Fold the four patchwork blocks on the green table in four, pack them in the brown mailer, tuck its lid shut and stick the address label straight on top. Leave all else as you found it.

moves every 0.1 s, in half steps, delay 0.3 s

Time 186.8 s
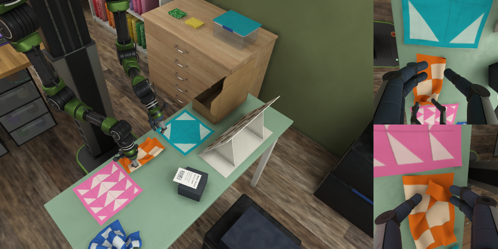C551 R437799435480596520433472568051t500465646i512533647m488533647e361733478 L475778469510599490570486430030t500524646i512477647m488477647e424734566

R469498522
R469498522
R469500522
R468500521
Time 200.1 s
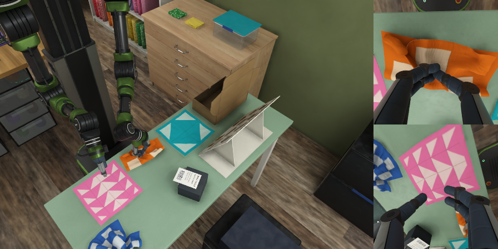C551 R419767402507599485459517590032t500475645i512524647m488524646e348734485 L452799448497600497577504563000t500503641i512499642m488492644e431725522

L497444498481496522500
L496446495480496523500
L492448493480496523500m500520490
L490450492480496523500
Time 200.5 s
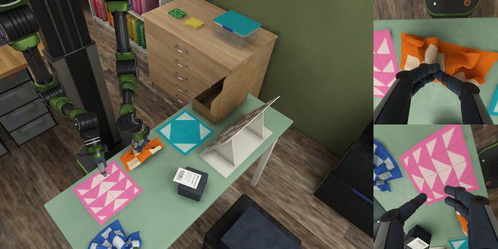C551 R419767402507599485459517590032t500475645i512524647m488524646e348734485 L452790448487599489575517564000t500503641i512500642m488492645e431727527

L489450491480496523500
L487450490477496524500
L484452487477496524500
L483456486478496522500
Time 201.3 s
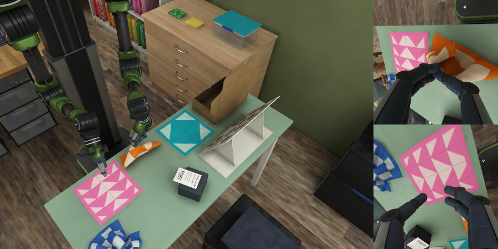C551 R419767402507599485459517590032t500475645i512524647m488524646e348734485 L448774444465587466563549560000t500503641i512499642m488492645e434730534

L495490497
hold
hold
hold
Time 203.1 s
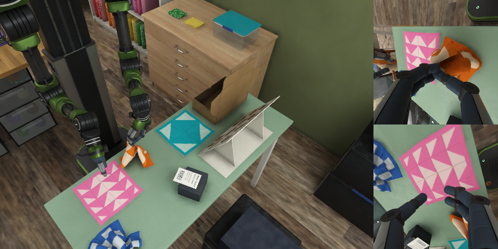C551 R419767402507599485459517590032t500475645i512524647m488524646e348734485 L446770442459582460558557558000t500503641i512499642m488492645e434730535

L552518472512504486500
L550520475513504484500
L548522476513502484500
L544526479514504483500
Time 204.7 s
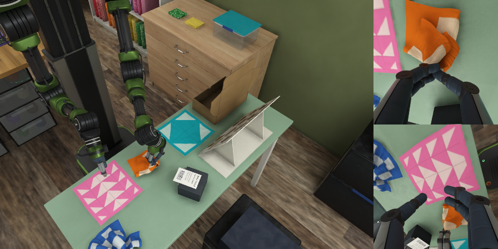C551 R419767402507599485459517590032t500475645i512524647m488524646e348734485 L472790428486598489575518563000t500503641i512499642m488492645e443712504

hold
hold
hold
Lt500487492i500508496m500515493
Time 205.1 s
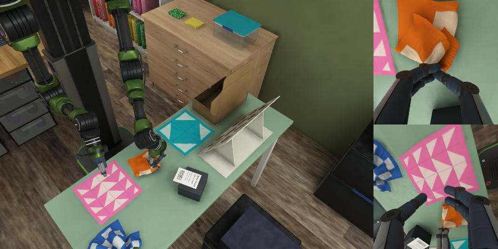C551 R419767402507599485459517590032t500475645i512524647m488524646e348734485 L473793428489599491576514563000t500503641i512499642m488492645e443709501

L502498501t500501500i500495501m500503499
Lt500512504i500486504m500493502
L502496501t500514505i500486504m500491502
Lt500513504i500489503m500491502
Lt500506502i500495501m500496501
Lt500501500
Lt500503500i500496500m500496500
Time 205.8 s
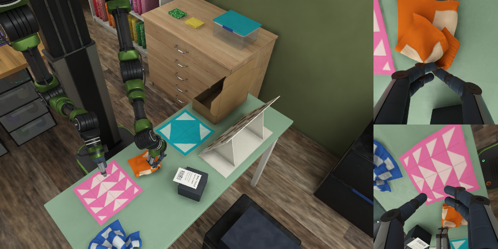C551 R419767402507599485459517590032t500475645i512524647m488524646e348734485 L473793427489599491576514563006t500512644i512489646m488488646e444709501

Lt500503500i500496500
L501498503t500503500i500496500
hold
hold
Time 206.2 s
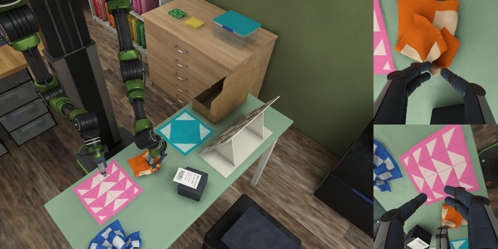C551 R419767402507599485459517590032t500475645i512524647m488524646e348734485 L474792427489599491576514563019t500519646i512483647m488483647e444709501

L499498502
hold
L499498502
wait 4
L500498504
hold
hold
hold
R502502508 L502486508497506501500t500501500i500499500m500499500
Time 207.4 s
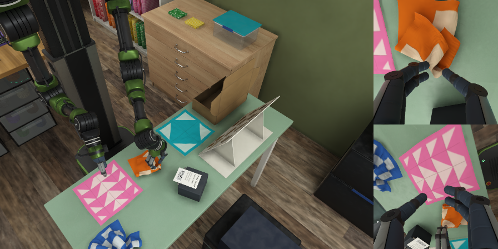C551 R419767402507599485459517590032t500475645i512524647m488524646e348734485 L474792427489599491576514563024t500521646i512480647m488480647e444708500

R504504514502496501500i500501500m500501500 L506472515496514503500t500503500i500498500m500497500
R508510523502494501500 L511454525495522504500
R511512529503492502500t500499500 L515442531496530507500t500503500i500497500m500497500
R514514533503490502500 L516440537496534507500
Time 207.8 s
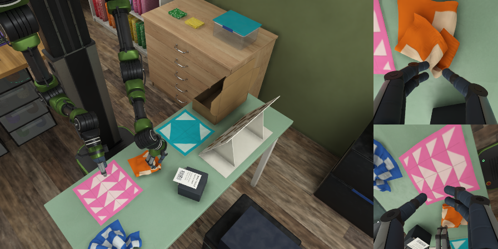C551 R419767402507599485459517590032t500475645i512524647m488524646e348734485 L474792428488599491577515562024t500521646i512479647m488480647e444709501

R516514532503490502500 L518448538496536507500
R517514530503488502500 L518462538496536503500
R517514530503490502500 L516472537497536498500
R517514530503490502500 L514480537499536493500
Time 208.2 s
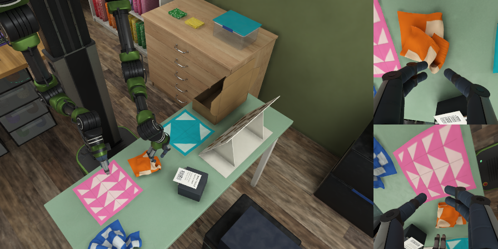C551 R421769406506599487455515588034t500474645i512525647m488525646e347734486 L476783432484598491585519549031t500524646i512477647m488477647e443716509

R519514531503492502500 L514484537499536490500
R519512531503492502500 L514486537499536490500
R520512530503492502500 L514486537499536490500
R522512531503490502500 L513488539499536490500
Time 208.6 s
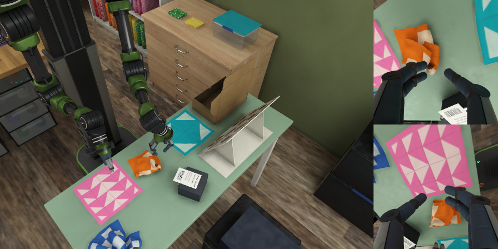C551 R424771411506599489449513585034t500474645i512525647m488525646e346734486 L479779438483598493593518531031t500525646i512476647m488477647e442721517

R522512531505490503500 L513490539499536490500
R522512531505490503500 L512490541499536490500
R520512530503492502500 L510490540499536490500
R520512530503492502500 L510490540497536489500
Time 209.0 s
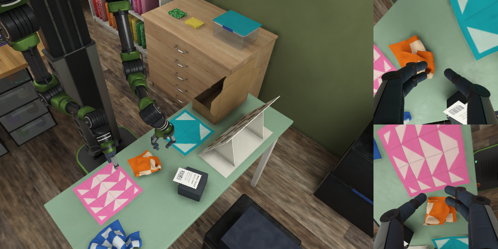C551 R427774415505599491445510583034t500474645i512525647m488525646e346734486 L481777443487599495598513511031t500525646i512476647m488477647e440725524

R520512530503492502500 L510490540497538489500
R522512531503492502500 L510492540499538490500
R522512531503492502500 L510494540499536490500
R523512529503490504500 L509494542499536490500
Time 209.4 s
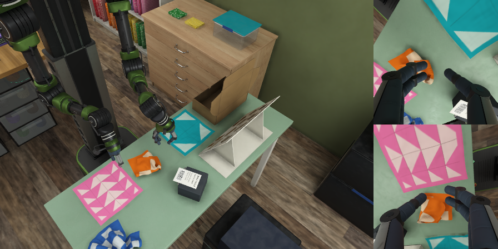C551 R431776420504600494441507581034t500474645i512525647m488525646e347734485 L483776449492600496599508491031t500525646i512476647m488477647e438728532

R523510529503490504500 L509494542499536490500
R523510529505490503500 L507494541499536490500
R522510531505492503500 L506496542499536490500
R523510529505492503500 L506496542497536489500
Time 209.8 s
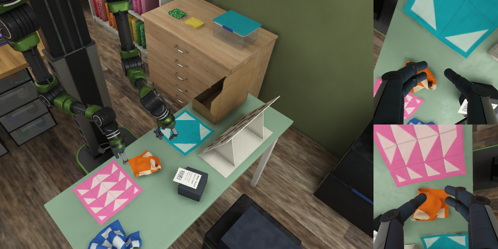C551 R434778424502600495437505578034t500474645i512525647m488525646e348734485 L485775456497600497596502471031t500525646i512476647m488477647e436731540

R523510529503492502500 L506496542497536489500
R522510526503492502500 L505496540499534490500
R520508525503492502500 L505498537499532490500
R518506521 L503498531499526493500
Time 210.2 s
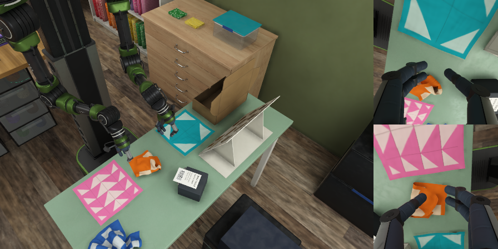C551 R438780429501600498434502575034t500474645i512525647m488525646e350734484 L486774462501600496588497453031t500525646i512476647m488477647e433733548

R514506517502496501500 L502500526499520493500
R509504512 L502498517
R506500506500498500500 L500500509499506497500
R501498503
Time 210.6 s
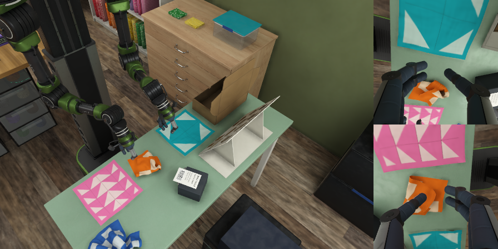C551 R441781432500600500431500572034t500474645i512525647m488525646e352734483 L487774468506600495579493439031t500525646i512476647m488477647e430734556

L499498502
hold
hold
R495510509500504500500
R489522515500510500500t500501500
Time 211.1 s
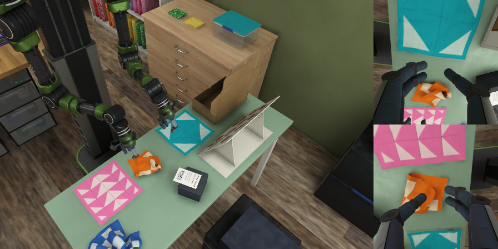C551 R442782433499600500430500571034t500474645i512525647m488525646e352734483 L487774469507600494576491436031t500525646i512476647m488477647e429734558

R486538522500516500500
R484548525500522500500i500499500
R485558523500526500500m500499500
R489562519500526500500
R493564512500522500500
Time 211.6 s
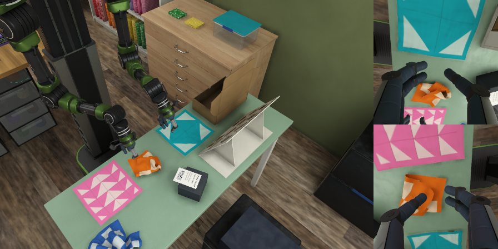C551 R441784435499600500433500574033t500475645i512525647m488525646e351734483 L487774469507600494576491436031t500525646i512476647m488477647e429734558

R499562506500518500500
R502554501
R504540497
R501524498
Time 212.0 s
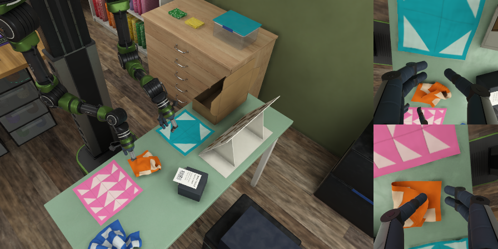C551 R440794438499600500444499583032t500475645i512524647m488524646e350734484 L487774469507600494576491436031t500525646i512476647m488477647e429734558

hold
R497504501
hold
hold
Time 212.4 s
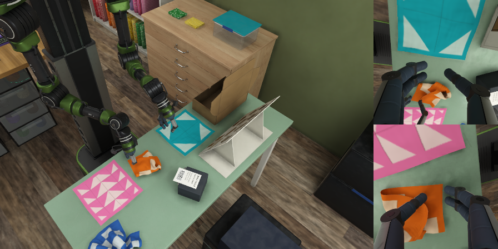C551 R440801438499600500448499585032t500475645i512524647m488524646e351734483 L487774469507600495576491436031t500525646i512476647m488477647e429734558

hold
R499504502
R499506502
R499508502
hold
R497506501
hold
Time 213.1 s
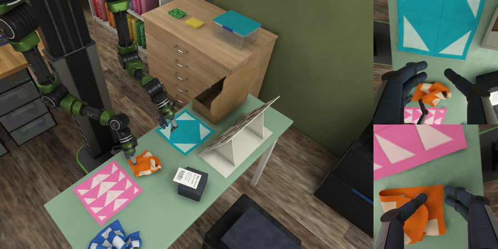C551 R440802438499600500448500585032t500475645i512524647m488524646e351734483 L487774469507600494576491436031t500525646i512476647m488477647e429734558

R497504501
hold
Rt500499501
Rt500501500i500498500m500499500
Rt500506499i500494499m500495499
Rt500512496i500490497m500491497
R498506503t500513496i500489497m500489497
hold
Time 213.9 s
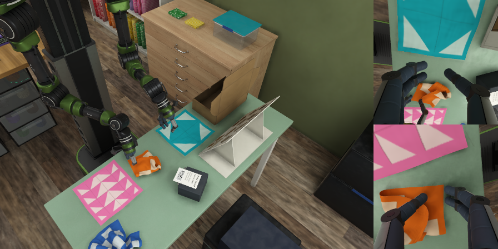C551 R440802438500600500448500585031t500476645i512524647m488524646e351734483 L487774469507600494576491436031t500525646i512476647m488477647e429734558

R499502502t500503500i500496500m500496500
Rt500499502i500500501m500500501
R498502499t500497503m500502502
R498504499t500497502i500502502
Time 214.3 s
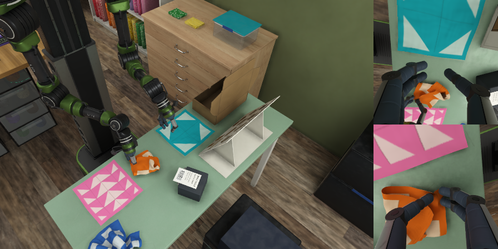C551 R440803438499600500448499585008t500488641i512513644m488514644e351734483 L487774469507600494576491436031t500525646i512476647m488477647e429734558

hold
Rt500496502
hold
Ri500502501m500502501
R497504501t500494502i500504502m500504502
Rt500493502i500505502m500505502
Rt500492502i500506501
Rt500493502i500507501m500506501
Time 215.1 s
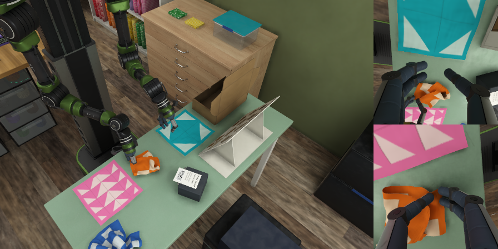C551 R440803438499600500448499585008t500488643i512513645m488513645e352734483 L487774469507600494576491436031t500525646i512476647m488477647e429734558

Rt500493502i500507501m500506501
Rt500494502i500504501m500504501
R497504501t500496502
Rt500502500i500498500m500498500
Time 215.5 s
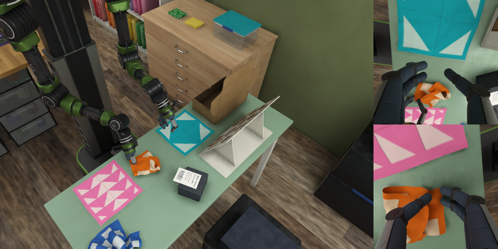C551 R440802438500600500448500585016t500484644i512517646m488516646e352734483 L487774469507600494576491436031t500525646i512476647m488477647e429734558

Rt500507498i500494499m500494499
Rt500509497i500491498m500492498
Ri500493498
Rt500507497i500493498m500493498
R499502502t500502500i500497500m500497500
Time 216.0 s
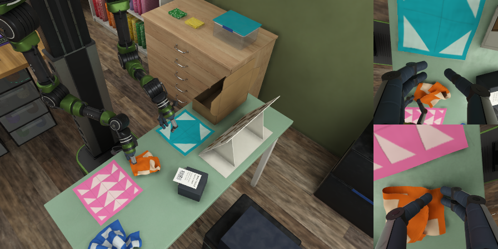C551 R440802438499600500448499585012t500487644i512516646m488515645e351734483 L487774469507600495576491436031t500525646i512476647m488477647e429734558

R499502502t500499502i500500501m500500501
R499504502t500497502i500502501
Rt500497502i500502501
Rt500496502i500503501m500502501
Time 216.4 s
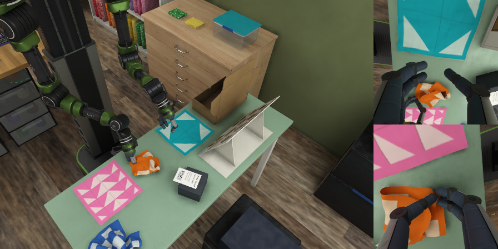C551 R440803438499600500448499585000t500493641i512509644m488509644e351734483 L487774469507600494576491436031t500525646i512476647m488477647e429734558

hold
Rt500494503i500503502m500503502
R497504501t500493503m500504502
Rt500492504i500503503m500504503
Rt500497502i500502501m500502501
R496506503t500505499i500497499m500496499
R496506503t500511495i500492496m500491496
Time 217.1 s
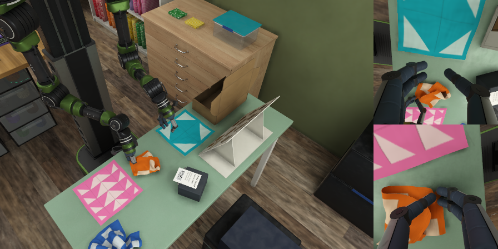C551 R440803438499600500448500585002t500492643i512510645m488510645e352734483 L487774469507600494576491436031t500525646i512476647m488477647e429734558

R496504503t500509496i500493497m500492497
Rt500509496i500492497m500492497
R497502501
R499504502
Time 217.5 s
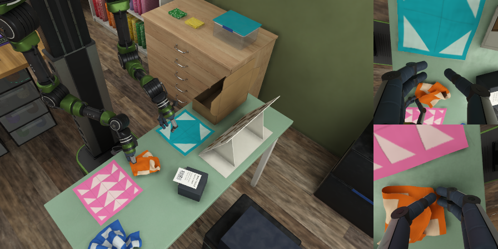C551 R440803438499600500448500585000t500494643i512508645m488508645e351734483 L487774469507600494576491436031t500525646i512476647m488477647e429734558

Rt500506497m500493498
Rt500505498i500497499m500494498
Rt500504498
Rt500511494i500492497m500489496
R497506501t500520487i500484492m500482491
Rt500521487m500481491
Ri500485492
